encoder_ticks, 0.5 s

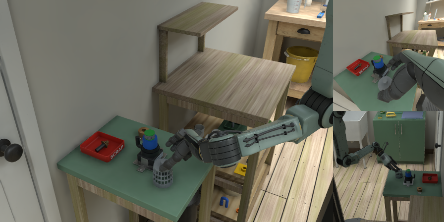R joints -42 -7 99 -54 -92 146, 494 94 112, 68 -2 -73, -2 -100 0, 87, tips 20 3 149, 31 109 150, 8 110 150, -13 49 80. Torso joints 826. Camera 328 860 772, 19 -82 -53, -97 -23 1
1572,1971,3173,1430,1000,3707,87,20,3,149,31,109,150,8,110,150,-13,49,80,826

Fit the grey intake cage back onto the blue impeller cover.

1577,1979,3130,1432,1024,3731,75,20,9,149,31,103,150,8,104,150,-13,49,79,826
